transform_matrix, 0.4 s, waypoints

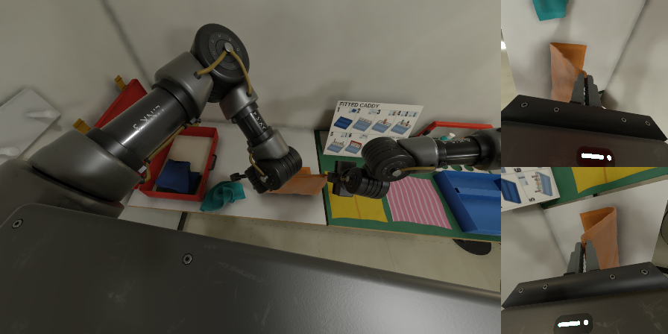R 477 -236 1058, 56 5 -83, -82 -7 -56, 6. L 454 29 1057, 56 5 -83, 82 7 56, 4. Base. Head 10 58. Camera 118 11 1619, 52 9 -85, 17 -98 0
right matrix: 0.086 -0.824 0.560 0.477 -0.996 -0.070 0.049 -0.236 -0.001 -0.562 -0.827 1.058; gripper: 0.006
left matrix: -0.088 0.822 0.562 0.454 0.996 0.074 0.047 0.029 -0.003 0.564 -0.826 1.057; gripper: 0.004
base: 0.000 0.000 0.000
head: 0.175 1.013

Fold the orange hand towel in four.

right matrix: 0.085 -0.842 0.533 0.441 -0.996 -0.073 0.044 -0.238 0.002 -0.534 -0.845 1.022; gripper: 0.008
left matrix: -0.087 0.844 0.530 0.418 0.996 0.075 0.044 0.026 -0.003 0.532 -0.847 1.023; gripper: 0.002
base: 0.000 0.000 -0.001
head: 0.180 1.003
